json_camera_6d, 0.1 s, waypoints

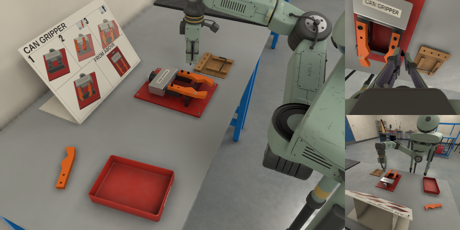R 74 -215 1048, 1 70 71, 15 -70 69, 9. Base. Camera 712, -2 -70 -71
{"arm": {"position": [0.074, -0.215, 1.048], "rotation": [-0.989, -0.098, 0.111, 0.148, -0.705, 0.694], "gripper": 0.009}, "base": [0.000, 0.000, 0.000]}

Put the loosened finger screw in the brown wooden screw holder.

{"arm": {"position": [0.097, -0.242, 1.087], "rotation": [-0.719, -0.486, 0.497, 0.695, -0.520, 0.497], "gripper": 0.006}, "base": [0.000, 0.000, 0.000]}
